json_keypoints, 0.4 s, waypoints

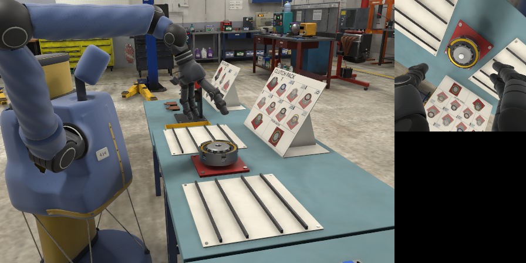R 636 -121 1034, 36 7 -93, -81 51 -28, 144, tips 0 -84 177, 15 82 178, -15 83 178. Base. Camera 960 -1171 1340, -31 90 -32, 95 32 -3
{"arm": {"points": [593.0, -129.1, 1145.8, 703.3, -163.0, 1057.3, 569.5, -79.3, 1011.2], "thumb": [0.0, -84.3, 176.8], "index": [15.2, 82.4, 177.9], "middle": [-15.2, 82.7, 178.1]}, "base": [0.0, 0.0, 0.000]}

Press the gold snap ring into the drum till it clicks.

{"arm": {"points": [535.3, -140.1, 1175.1, 661.0, -171.1, 1108.9, 538.9, -84.8, 1040.6], "thumb": [0.0, -84.1, 176.2], "index": [15.2, 82.3, 177.9], "middle": [-15.2, 82.2, 178.2]}, "base": [-0.1, 0.2, 0.000]}
